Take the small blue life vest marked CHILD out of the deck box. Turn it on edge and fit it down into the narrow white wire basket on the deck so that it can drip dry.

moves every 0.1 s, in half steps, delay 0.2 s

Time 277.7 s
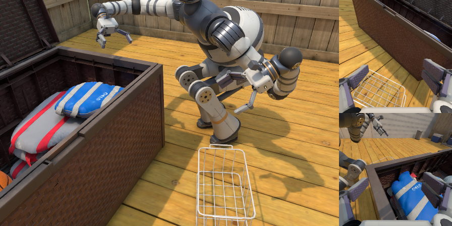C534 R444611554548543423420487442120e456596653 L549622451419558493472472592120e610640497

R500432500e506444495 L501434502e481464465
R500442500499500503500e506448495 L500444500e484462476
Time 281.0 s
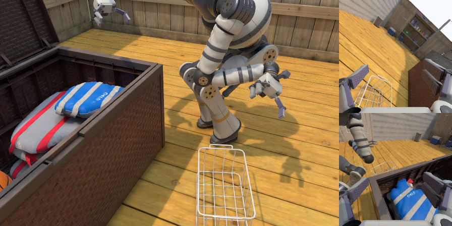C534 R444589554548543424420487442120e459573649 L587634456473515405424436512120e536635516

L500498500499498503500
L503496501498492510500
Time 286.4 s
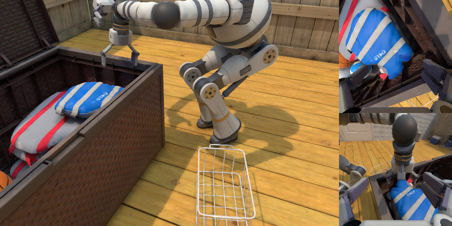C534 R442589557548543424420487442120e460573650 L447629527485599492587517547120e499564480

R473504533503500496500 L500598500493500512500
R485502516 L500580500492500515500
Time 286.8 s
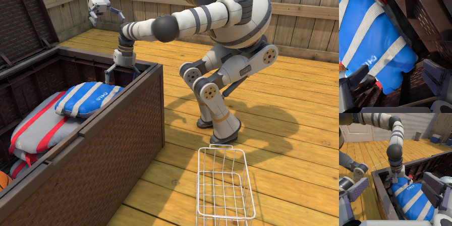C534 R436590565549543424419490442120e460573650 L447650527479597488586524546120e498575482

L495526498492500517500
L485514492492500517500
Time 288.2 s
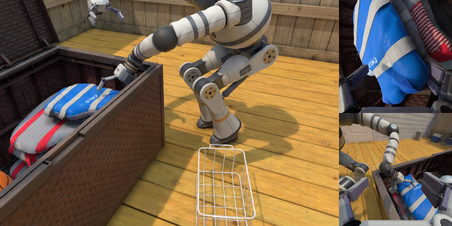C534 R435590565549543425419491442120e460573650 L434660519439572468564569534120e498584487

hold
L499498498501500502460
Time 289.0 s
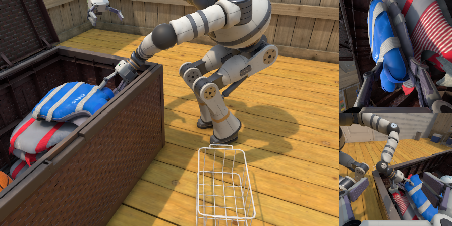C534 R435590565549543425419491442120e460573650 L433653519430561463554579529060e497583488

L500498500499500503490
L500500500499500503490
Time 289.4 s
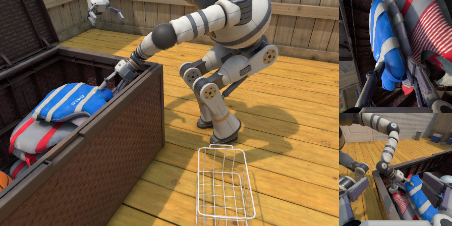C534 R435590565549543425419491442120e460573650 L433653519431562463554579529052e497582488

L501498502501500502490
L500496500499500503490
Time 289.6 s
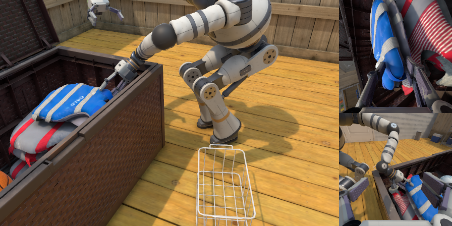C534 R435590565549543425419491442120e460573650 L433653519431562463554579529048e497583488

L500494500497500504490
L505480502497500504490
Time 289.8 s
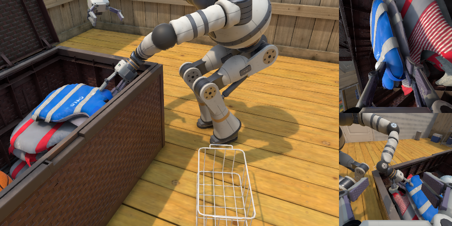C534 R435590565549543425419491442120e460573650 L433653519431562463555578530046e497582487

L512460507500500504490
L514432507
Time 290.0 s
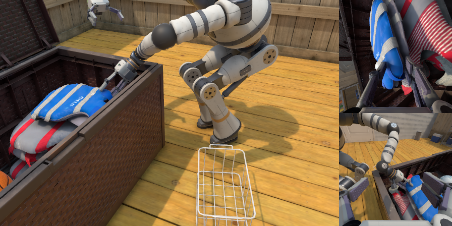C534 R435590565549543425419491442120e460573650 L433653519431562463555578529044e497582488

L513410505498500505500
L512390506496498506490
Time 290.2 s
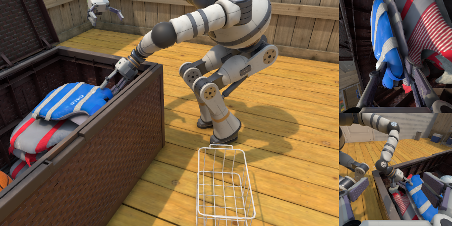C534 R435590565549543424419491442120e460573650 L434649519431562463555578529043e497580487

L512380506496498506490
L509376505497498508490
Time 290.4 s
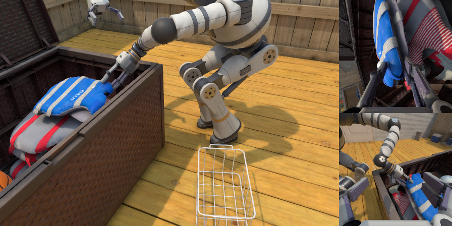C534 R435590565549543424419491442120e460573650 L435641520431562464555578529041e497575485

L506374504497500508500
L506376504496500506490
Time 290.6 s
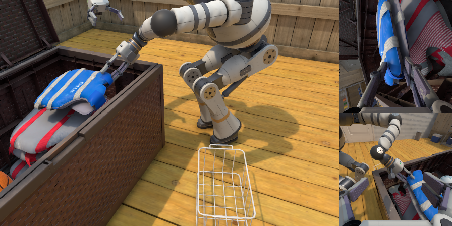C534 R435590565549543424419491442120e460573650 L437630521431562463555579529041e497568483

L506380504496500506490
L506392504497498508490
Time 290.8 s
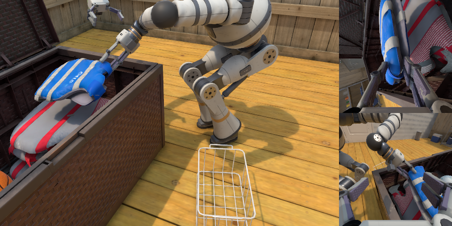C534 R435590565549543425419491442120e459573650 L438617521430561462554579529040e498561482

L504412503
L501444502
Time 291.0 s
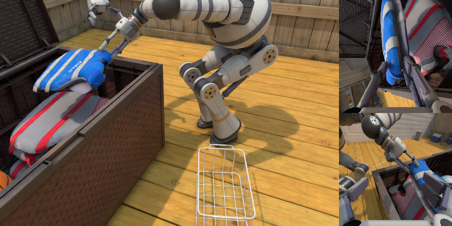C534 R435590565550543425419491442120e459573650 L438605521430560462553580528039e500554481

L500478500498500505500
L500494500
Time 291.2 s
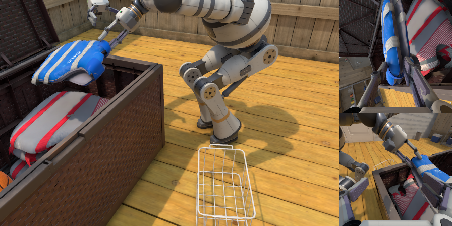C534 R435590565549543425419491442120e459573650 L439596522429559462553580528039e501549481

R500500500
hold
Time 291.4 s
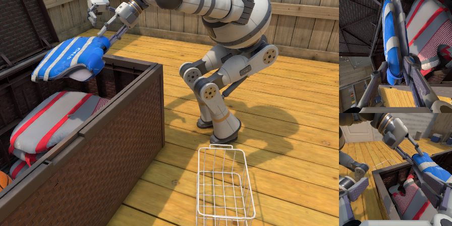C534 R435590565549543425419491442120e460573650 L439594522429559461552581528038e501548481

hold
hold
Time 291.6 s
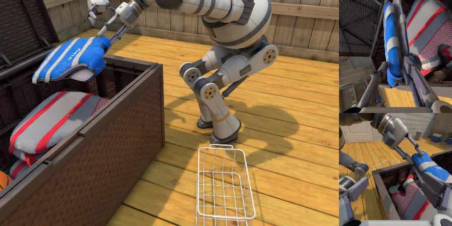C534 R435590565549543425419491442120e460573650 L439594522429559461552581528038e501547481

L500488480497492504500
L499480456495484504500e506500488
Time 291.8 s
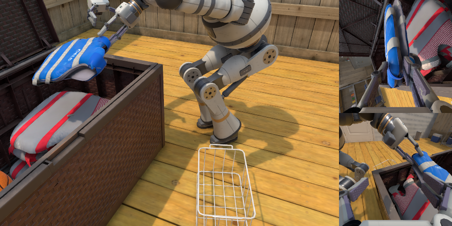C534 R435590565549543425419491442120e460573650 L439594522429559461552581528038e501547481

L500468429494474507500
L500464416493468508500
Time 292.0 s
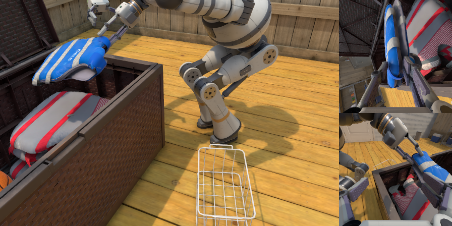C534 R435590565549543424419491442120e460573650 L439593521430559460552581528038e502547481

L501456398492460506500
L500456387492456506500
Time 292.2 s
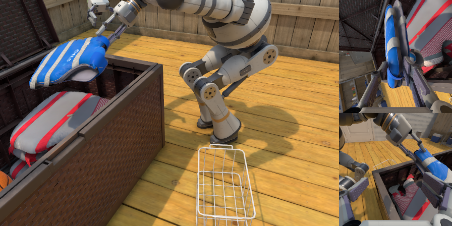C534 R435591565549543425419491442120e459573650 L439591514433558454549582531039e503547479

L502458382493454508500
L504460381493454508500
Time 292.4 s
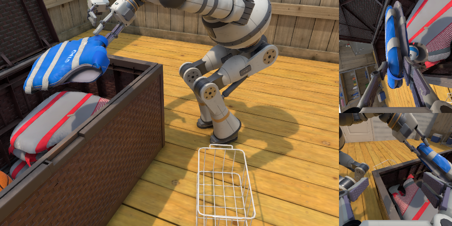C534 R435590565549543424419491442120e459573650 L439587504439556444543583535039e504545477

L505462380494452507500
L505466378494452507500
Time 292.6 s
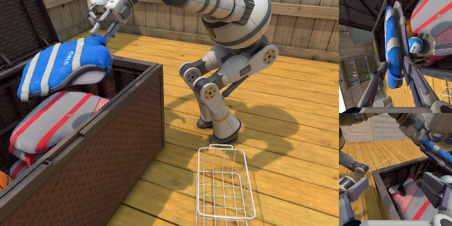C534 R435590565549543424419491442120e460573650 L439583493448554434536584540039e506544475

L507474379495452509500
L511478378497452508500
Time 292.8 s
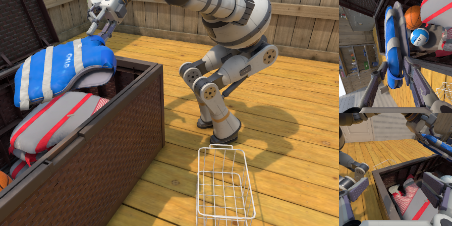C534 R435590565549543424419491442120e460573650 L439579480460553425528585545039e508543473

L512486379500452509500
L514492380502452508500
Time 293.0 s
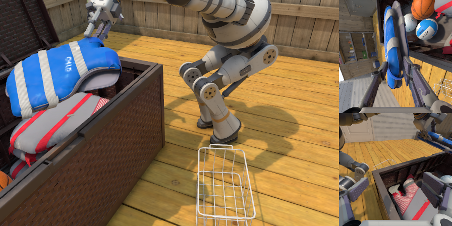C534 R435590565549543424419491442120e460573650 L440576468472552419519585549038e509543472

L519504381504450509500
L526516382506450508500
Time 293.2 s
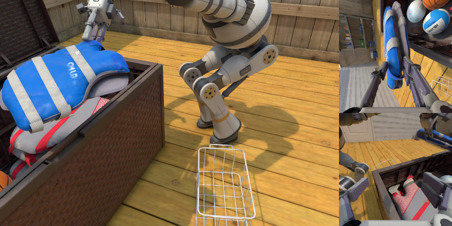C534 R435590565549543424419491442120e460573650 L441575456486553416508585552039e509544472

L534532389509448509500
L541544399511450510500
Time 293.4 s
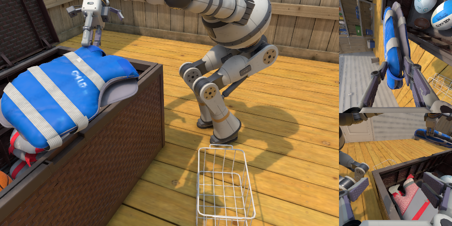C534 R435590565549543424419491442120e460573650 L443575444499555417497583555040e508545472

L549558417517452512500
L560568434521454512500
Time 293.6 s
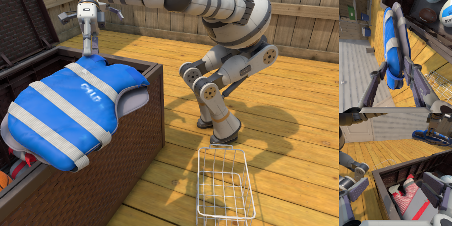C534 R435590565549543424419491442120e460573650 L447578432513560421484580558041e506548473

L571578453524454513500
L579582470526456512500
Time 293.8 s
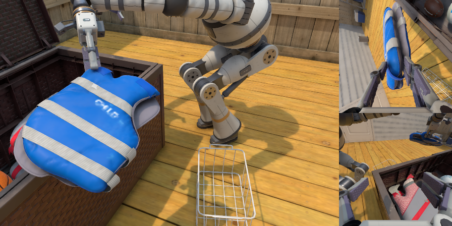C534 R435590565549543424419491442120e460573650 L452584424524566429471575560041e504552474

L587582488527460511500
L592578503530462512500
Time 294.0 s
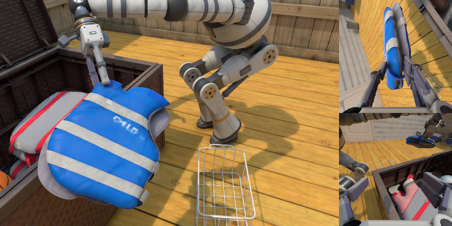C534 R435590565549543424419491442120e460573650 L459591418531574440458567561041e505555472

L598572516530462512500e598516416
L603566526532462511500e605506426
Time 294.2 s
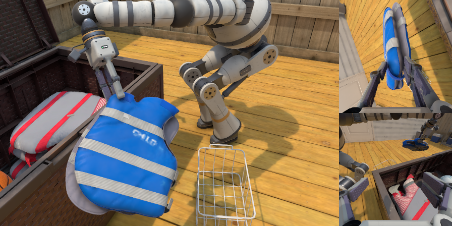C534 R435590565549543424419491442120e460573650 L467600417535581454446558561041e511558464

L606558536532462511500e610496437
L606550543532460511500e615498448
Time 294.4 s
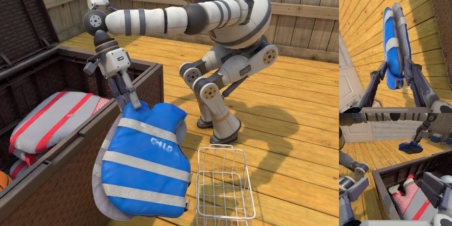C534 R435590565549543424419491442120e460573650 L477608418536588468435548559041e521560455

L606542547532460511500
L607536549531460510500
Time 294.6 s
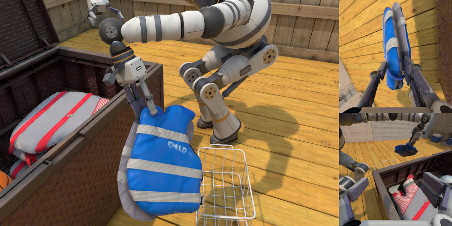C534 R435590565549543424419491442120e460573650 L487614421534592483426538555041e533560448

L610528550531460510500
L611522552531458510500
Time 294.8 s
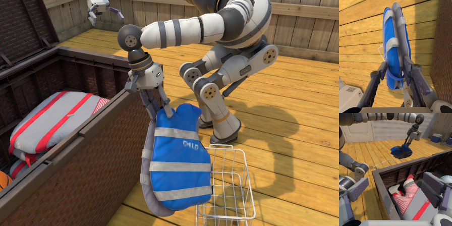C534 R435590565549543424419491442120e460573650 L498619426531595498417528548041e545560444

L610516554532458511500
L608510555531458510500
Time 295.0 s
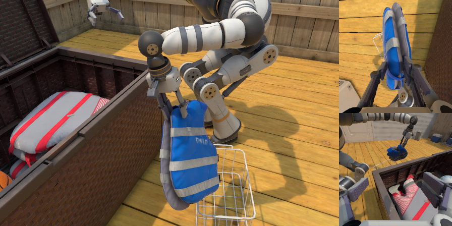C534 R435590565549543425419491442120e460573650 L509622431526596512410519538041e559563441

L596504550526462508500
L581500541522466505500
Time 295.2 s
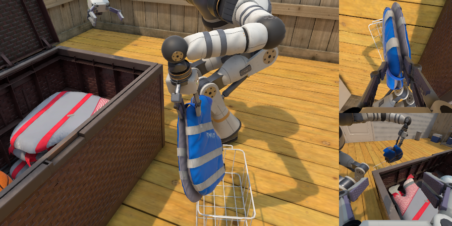C534 R435590565549543424419491442120e460573650 L520624436518595525404511526041e574566442

L564498532518474505500
L544496523515482504500
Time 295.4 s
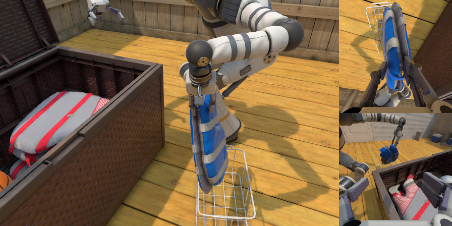C534 R435590565549543424419491442120e460573650 L530625441510593536401506513040e587568445

L524496513507490501500
hold
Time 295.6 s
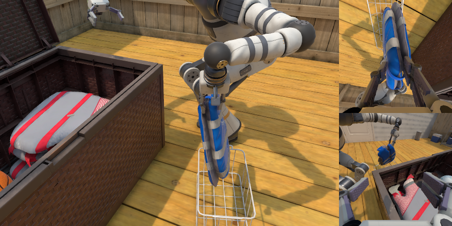C534 R435590565549543424419491442120e460573650 L537625444504590543400503503040e596570449

hold
hold
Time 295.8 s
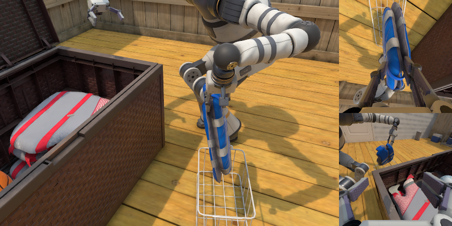C534 R435590565549543425419491442120e460573650 L540625446501589545400502499041e599571451

L500512500496502502500
L502526499490500502500
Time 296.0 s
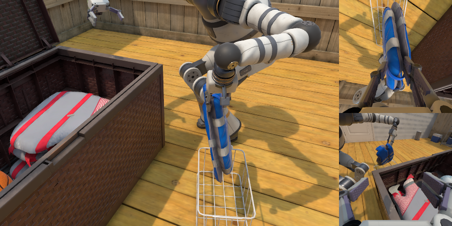C534 R435590565549543425419491442120e460573650 L540624446501589545400502498041e599571451

L504536500486500504500e519498508
L504540500488500503500e515496508
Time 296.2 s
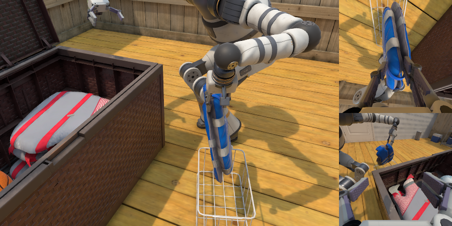C534 R435590565549543425419491442120e460573650 L540625446501590544400502499040e600571451

L500556500
L496576502
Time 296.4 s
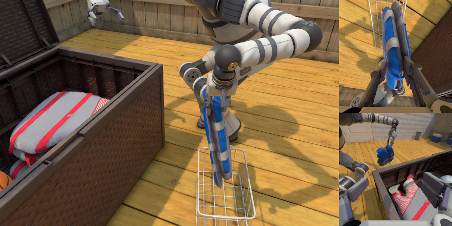C534 R435590565549543425419491442120e460573650 L540629446499592539400500498040e602572452

L491592500
L488596499
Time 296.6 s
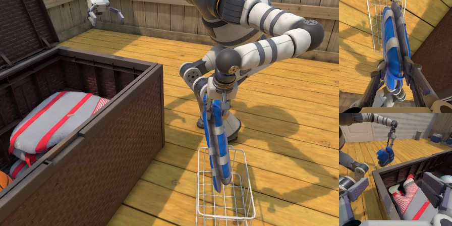C534 R435590565549543424419491442120e460573650 L540634446498593536400499499040e602571452

L487592491504498498500
L486586484506498499500
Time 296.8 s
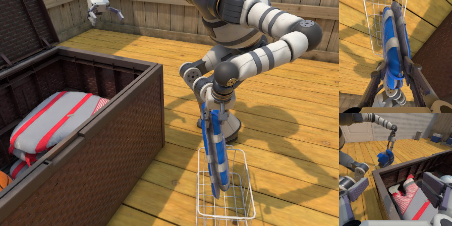C534 R435590565549543425419491442120e460573650 L539644446498593537400499499040e600571451

L486578480505498497500
L487566482503500496500
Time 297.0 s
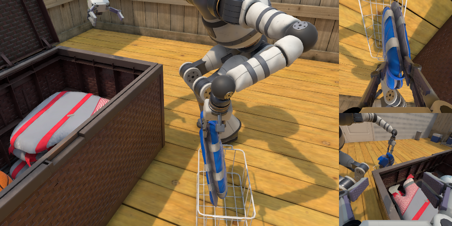C534 R435590565549543424419491442120e460573650 L538654446498593538400499498040e595571448

L487548486503500496500
L491534491
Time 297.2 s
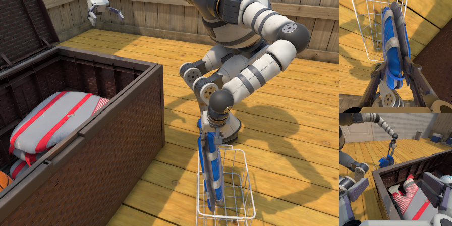C534 R435590565549543424419491442120e460573650 L537662444498591541400498497040e588571445

L496516495
L497504499500500500500
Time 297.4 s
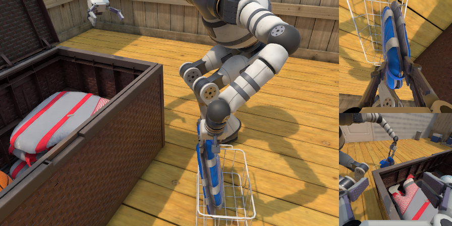C534 R435590565549543424419491442120e460573650 L535668443498591542400499497040e581572443

hold
hold
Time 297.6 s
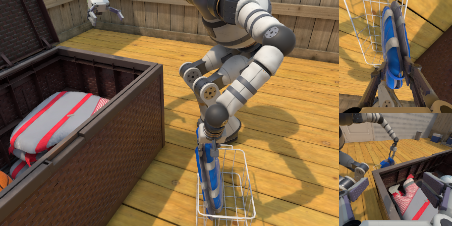C534 R435590565549543425419491442120e460573650 L535670442499591541400500497040e579572443

hold
L500500500
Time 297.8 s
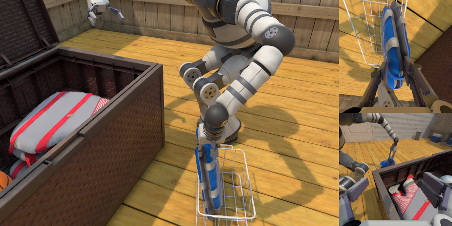C534 R435590565549543424419491442120e460573650 L535670442498591541400499497040e579572443

L501504497502498499500
L501508497
L501510497
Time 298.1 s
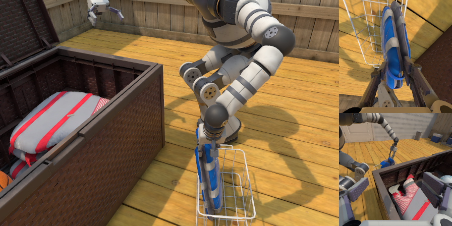C534 R435590565549543424419491442120e460573650 L535671442498591541400499497040e578572443

L500510500499500498500
L500510500
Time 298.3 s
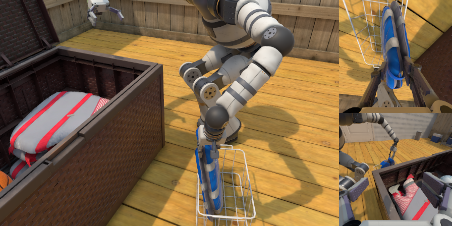C534 R435590565549543425419491442120e460573650 L535672442498591542400500496040e578572443

L500510500
L500512500
